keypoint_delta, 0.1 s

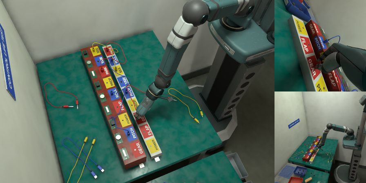R 9 1170 622, -28 96 4, -59 -14 -79, 0, tips 12 37 124, 16 58 126, 7 45 63. Base. Camera 1226, 0 83 55, 100 0 0

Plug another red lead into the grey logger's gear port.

R501507503502500502502501502t506524489i505472487m500500500 B500500500
